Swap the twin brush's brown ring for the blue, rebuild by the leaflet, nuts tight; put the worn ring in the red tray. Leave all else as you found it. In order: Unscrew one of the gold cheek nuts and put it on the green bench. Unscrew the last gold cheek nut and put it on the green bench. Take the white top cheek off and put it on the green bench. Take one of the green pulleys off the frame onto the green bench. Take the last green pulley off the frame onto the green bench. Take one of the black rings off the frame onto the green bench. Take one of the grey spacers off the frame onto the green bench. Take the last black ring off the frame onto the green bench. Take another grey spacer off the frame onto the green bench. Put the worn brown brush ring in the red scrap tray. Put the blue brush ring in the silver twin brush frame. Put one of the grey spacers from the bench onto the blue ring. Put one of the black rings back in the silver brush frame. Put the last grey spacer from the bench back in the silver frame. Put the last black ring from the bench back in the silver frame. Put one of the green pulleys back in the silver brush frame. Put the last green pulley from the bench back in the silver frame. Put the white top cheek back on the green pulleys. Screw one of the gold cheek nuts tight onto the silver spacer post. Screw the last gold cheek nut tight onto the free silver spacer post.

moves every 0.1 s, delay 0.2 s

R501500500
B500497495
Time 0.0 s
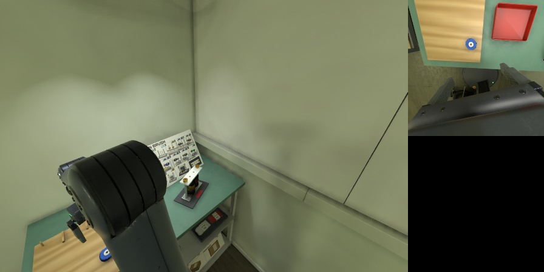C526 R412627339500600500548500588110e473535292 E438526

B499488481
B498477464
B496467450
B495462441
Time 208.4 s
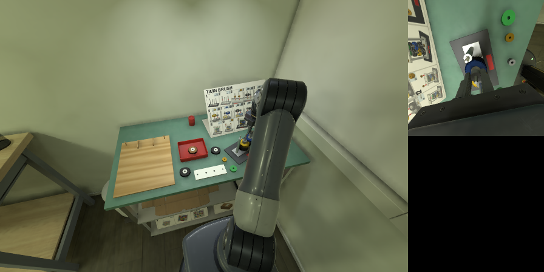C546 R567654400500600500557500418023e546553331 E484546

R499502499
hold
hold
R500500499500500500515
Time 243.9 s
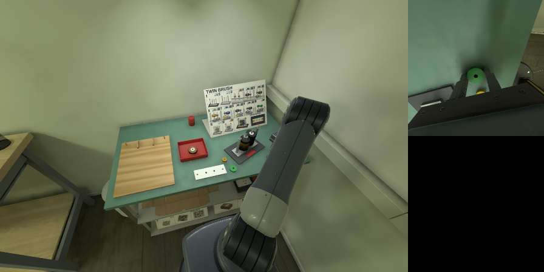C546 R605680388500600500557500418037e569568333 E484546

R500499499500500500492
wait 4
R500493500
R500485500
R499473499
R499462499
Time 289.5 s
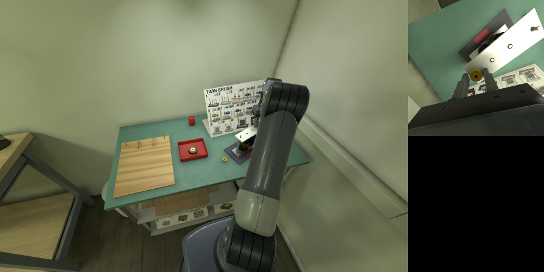C546 R576643407500600500408500462034e549556332 E484546

R500499499500443500500
R499499499500443501500
R499500499500442501500
R500500499500443500500
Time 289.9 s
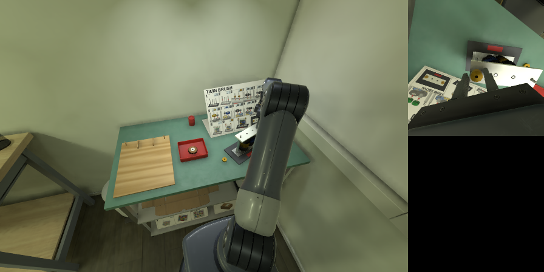C546 R576643407500600500470500405034e549556333 E484546

R500499499500442500500
R500499499500444501500
R500499499500443501500
R500499499500443500500
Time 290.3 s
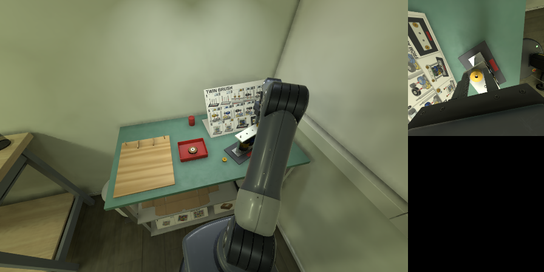C546 R576643407500600500554500416034e549556333 E484546

R500499499501443500500
R500500499500443500500
R500499499500443500500
R500499499500443500500
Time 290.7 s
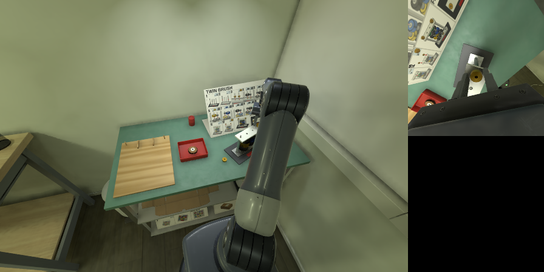C546 R576643407500600500599500487034e549556332 E484546

R500499499500443500500
R500500499500443500500
R500500499500443500500
R500499499500443500500
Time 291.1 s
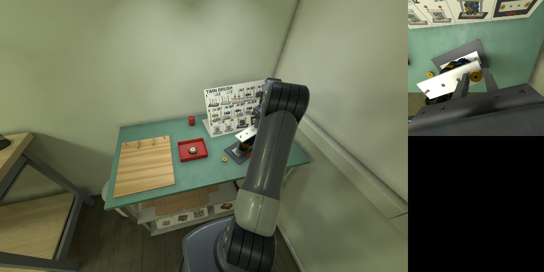C546 R576643407500600500574500568034e549556332 E484546

R500499499500443500500
R500499499500443500500
R500499499500450500500
R500499499500461500500
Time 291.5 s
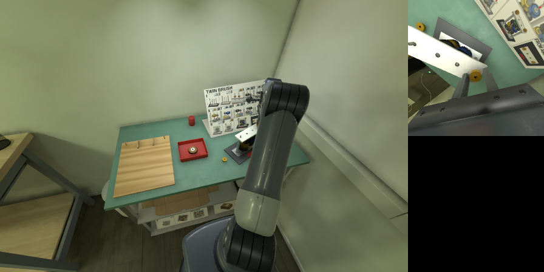C546 R576643407500600500496500600034e549556332 E484546

R500499500500476500482
R500499500500490500500
hold
hold
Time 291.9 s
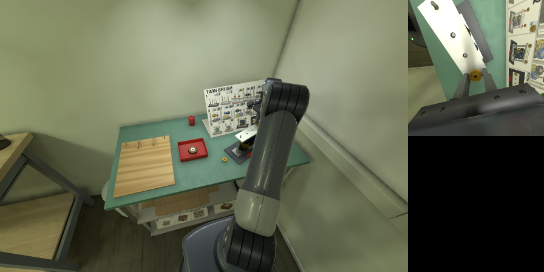C546 R576643407500600500457500590027e549556332 E484546

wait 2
R499500500501512500500
R499500500501526500500
R499500500501541500500
R499500500501552500500
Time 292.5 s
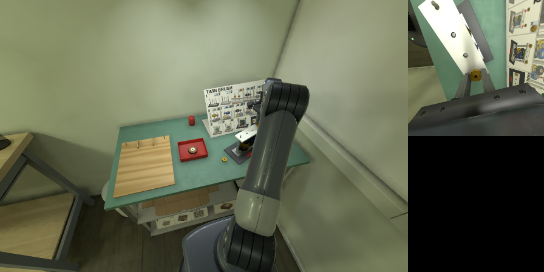C546 R576643407501600500469500595026e549556332 E484546

R499500500501557500500
R499500500501558500500
R499500500500559500500
R499500501500558500500
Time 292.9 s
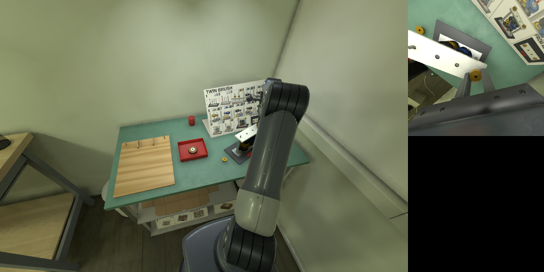C546 R576643407500600500543500590026e549556332 E484546

R499500501500558499500
R500500501501558499500
R500500501501558500500
R500500501501558499500
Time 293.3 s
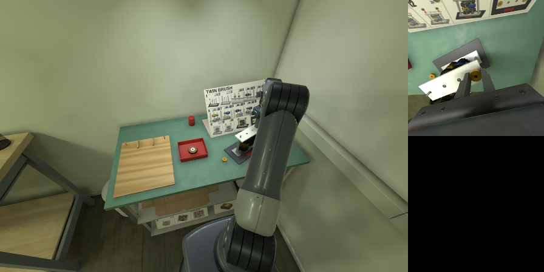C546 R577642406500600499597500525026e551555332 E484546

R500500501501558499500
R500500501501558499500
R500500501500558499500
R501500501500558499500
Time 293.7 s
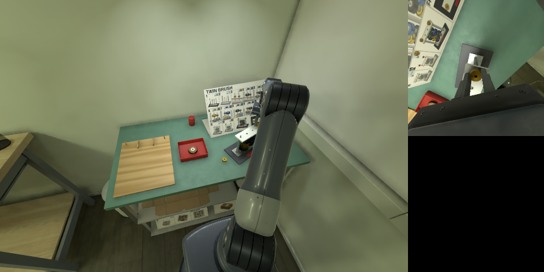C546 R577642406500600500581500442026e551555332 E484546

R501500501500557499500
R501500500500559499500
R501500500500559499500
R501500500500558499500
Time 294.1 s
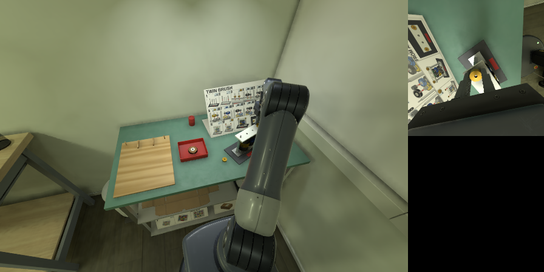C546 R576643407500600500508500400026e549556333 E484546

R501500500500558499500
R501500500500558499500
R501500499500557499500
R501500499500556500500
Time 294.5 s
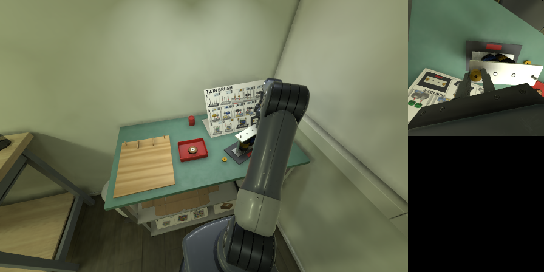C546 R576643407500600500428500430026e549556333 E484546

R501500499500546500500
R500500499500533499500
R500500499500518499500
hold
